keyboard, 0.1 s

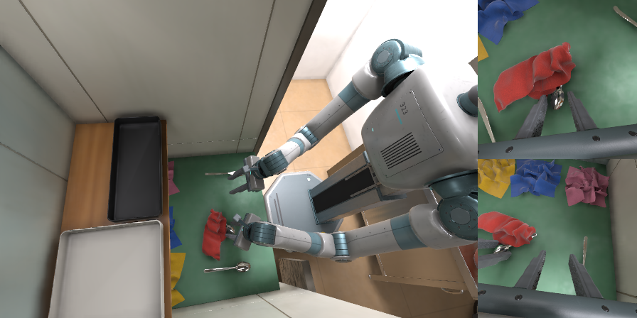R 82 939 293, -49 87 -6, -13 -1 99, 50. L 89 1032 124, -34 93 15, 41 0 91, 45. Base. Camera 1850, 11 91 40, 99 -12 0

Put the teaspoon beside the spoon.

L> d2 s1 x9
